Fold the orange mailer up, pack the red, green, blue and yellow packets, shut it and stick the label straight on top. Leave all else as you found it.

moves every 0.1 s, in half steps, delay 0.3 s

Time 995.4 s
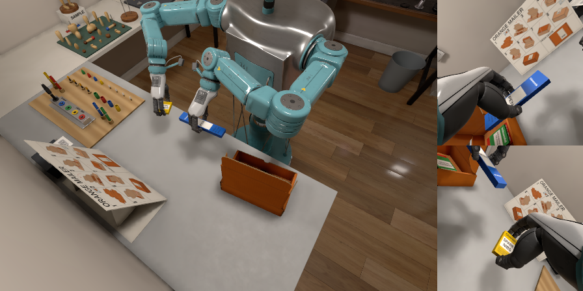C556 R444672410500600500487500401055t515512624i521582625m504583625e426627504 L486657376500600499546500589029t515477624i521433626m504433625e549610346

B469537560
B474531551
B481522537
B490513522
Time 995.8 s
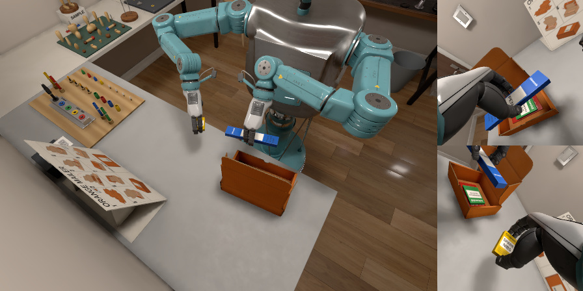C556 R481671388500600500507500400055t515512624i521582625m504583625e444627477 L529657363500600500527500596029t515477624i521433626m504433625e596610347

hold
hold
hold
hold
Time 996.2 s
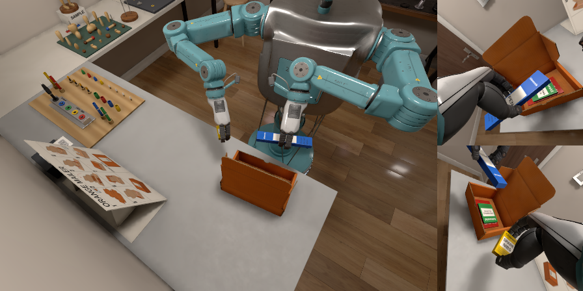C556 R497671382500600500515500401055t515512624i521582625m504583625e452627467 L546657361500600500520501598029t515477624i521433626m504433625e614610349

hold
hold
hold
hold
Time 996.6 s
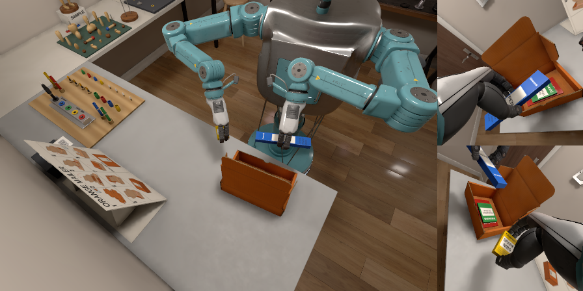C556 R496671382500600500514500401055t515512624i521582625m504583625e452627468 L545657361500600499520500598029t515477624i521433626m504433625e613610349

R482492518500506500500 L506524495500510500500e516492496
R464486537500514500500 L508552488500520500500e532502491
R449480552500518500500 L508578479500530500500e546528486
R446476557500520500500 L500592471502536501500e545556488
R461484541500514500500 L469582462502528501500e514556496
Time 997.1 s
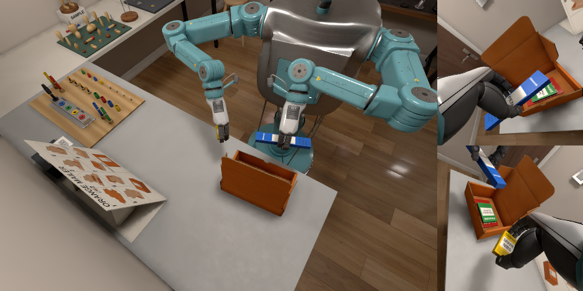C556 R493671385500600500511500401055t515512624i521582625m504583625e451626473 L545660360500600499525501597029t515477624i521433626m504433625e616610348

R482494518500506500500 L436562454500514500500
R493500504 L420550454
L425550457
L451560469
